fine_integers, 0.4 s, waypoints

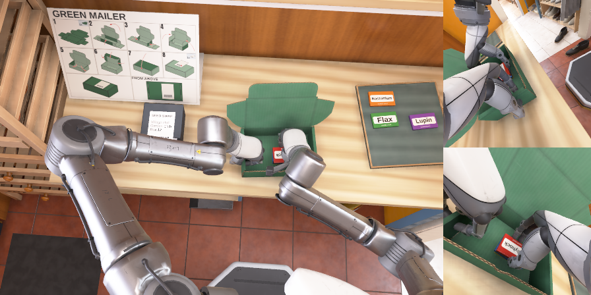R 546 -10 39, 0 0 -100, 99 11 0, 44, tips 13 15 134, 25 75 136, 6 75 135, -11 71 131. L 504 107 37, -1 9 -100, -10 99 9, 0, tips 17 -35 122, 20 -55 123, 7 -48 68, -11 -47 61. Base. Camera 128 144 1246, 33 3 -94, 7 -100 -1
54627,-974,3940,20978,23339,-11,4382,1268,1474,13419,2523,7461,13599,647,7491,13493,-1122,7130,13103,50412,10698,3722,1630,-31297,-1364,46,1714,-3495,12174,2020,-5487,12255,728,-4836,6771,-1074,-4651,6067,0,0,0

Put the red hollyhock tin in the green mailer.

54632,-1006,3954,21018,23393,-32,2451,1168,4069,12919,2298,5869,13189,646,6592,13303,-1120,6845,13039,50450,10676,3794,1618,-31296,-1436,45,1615,-5695,11269,2428,-3467,10822,725,-4838,6762,-1071,-4576,6112,1,1,2
